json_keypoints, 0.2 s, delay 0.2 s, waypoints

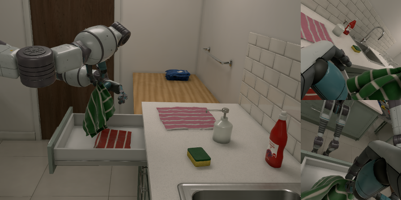R 695 -81 1126, 8 -4 -100, -88 47 -9, 0, tips 22 49 151, 29 69 154, 6 69 153. L 756 6 1014, -36 -89 -29, -92 38 -1, 100, tips 22 2 153, 30 -118 155, 5 -118 154. Base. Camera 635 -1399 1503, 22 92 -33, 97 -22 5
{"right": {"points": [685.9, -75.8, 1245.6, 703.9, -85.8, 1127.0, 686.3, -76.4, 1125.2], "thumb": [22.3, 49.4, 151.3], "index": [29.4, 69.3, 154.0], "middle": [5.9, 69.2, 153.3]}, "left": {"points": [799.9, 112.0, 1048.5, 700.9, 28.5, 1013.9, 811.5, -17.2, 1014.6], "thumb": [21.6, 1.9, 152.9], "index": [30.0, -117.7, 154.7], "middle": [5.3, -118.4, 154.2]}, "base": [0.0, 0.0, 0.000]}

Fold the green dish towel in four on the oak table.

{"right": {"points": [686.8, -76.0, 1245.6, 704.2, -86.1, 1126.8, 686.5, -76.2, 1125.1], "thumb": [22.8, 55.7, 149.2], "index": [29.2, 63.2, 152.0], "middle": [6.0, 68.6, 153.4]}, "left": {"points": [800.5, 111.9, 1047.8, 701.3, 28.5, 1014.2, 810.7, -17.4, 1014.8], "thumb": [21.5, 1.1, 153.8], "index": [30.0, -117.9, 154.7], "middle": [6.2, -117.9, 154.2]}, "base": [-0.1, -0.4, 0.000]}
